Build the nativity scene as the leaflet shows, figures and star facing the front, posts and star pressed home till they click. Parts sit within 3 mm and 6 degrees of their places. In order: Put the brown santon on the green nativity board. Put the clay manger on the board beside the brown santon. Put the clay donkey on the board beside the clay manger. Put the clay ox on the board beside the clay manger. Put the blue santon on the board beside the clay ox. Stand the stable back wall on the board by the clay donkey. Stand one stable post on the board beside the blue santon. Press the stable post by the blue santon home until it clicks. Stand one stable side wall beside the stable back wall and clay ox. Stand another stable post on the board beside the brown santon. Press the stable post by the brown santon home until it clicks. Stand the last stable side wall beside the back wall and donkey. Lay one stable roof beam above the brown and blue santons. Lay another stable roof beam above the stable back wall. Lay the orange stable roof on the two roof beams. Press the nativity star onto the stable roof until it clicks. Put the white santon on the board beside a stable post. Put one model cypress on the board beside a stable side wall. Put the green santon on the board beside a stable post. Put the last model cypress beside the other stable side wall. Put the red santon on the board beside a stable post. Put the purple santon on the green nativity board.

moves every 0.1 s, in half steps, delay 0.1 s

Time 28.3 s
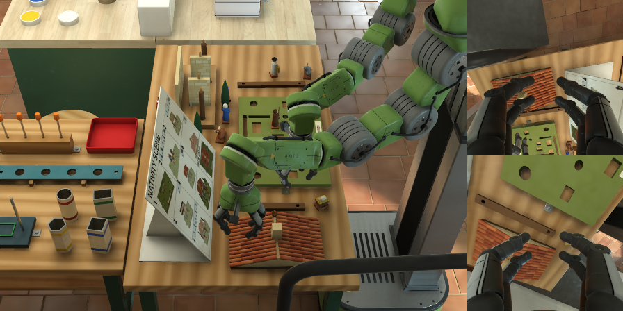C546 R546816533500600500588500547046t519469647i518531646m482532646r482469646e593761595 L508799476499600500402499521035t518526646i518475646m482475646r482525646e573759510

R494502504 B456509501
B468506501
B482503500
hold
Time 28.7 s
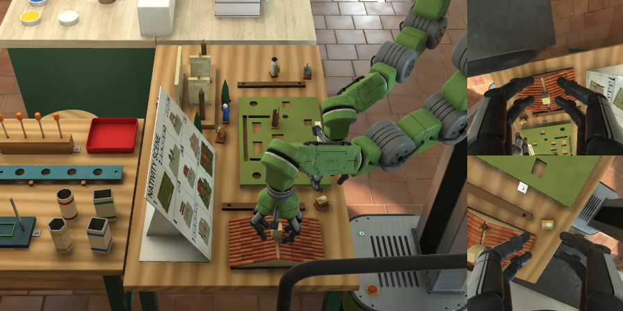C546 R566817530500600500588500547046t519469647i518531646m482532646r482469646e612761591 L527799472499600500402499521035t518526646i518475646m482475646r482525646e592759506

hold
hold
hold
hold
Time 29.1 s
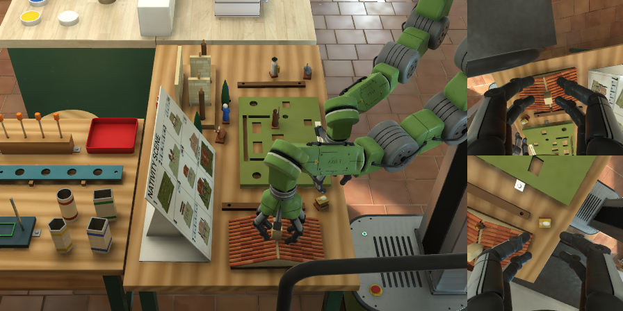C546 R566817530500600500588500547046t519469647i518531646m482532646r482469646e613761591 L527800473500600500402500521035t518526646i518475646m482475646r482525646e594759506

hold
hold
hold
hold
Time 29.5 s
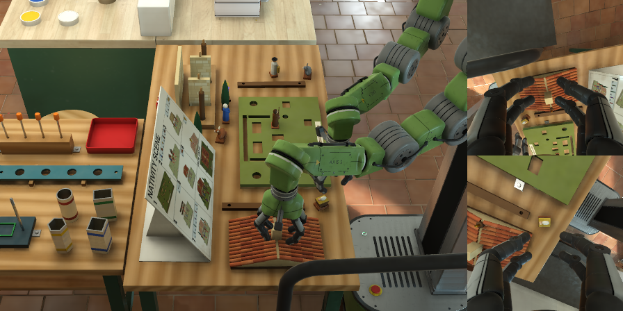C546 R567817530500600500588500547046t519469647i518531646m482532646r482469646e614761591 L528799472499600500402499521035t518526646i518475646m482475646r482525646e594759506

R498516504
R500532502
R500536502
R500530502
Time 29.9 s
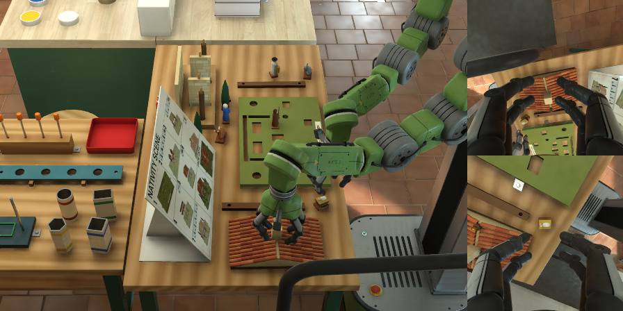C546 R566820530500600500588500547046t519469647i518531646m482532646r482469646e614763591 L527800472500600500402500521035t518526646i518475646m482475646r482525646e594759506

R500518504
R502506504498502500500
hold
hold
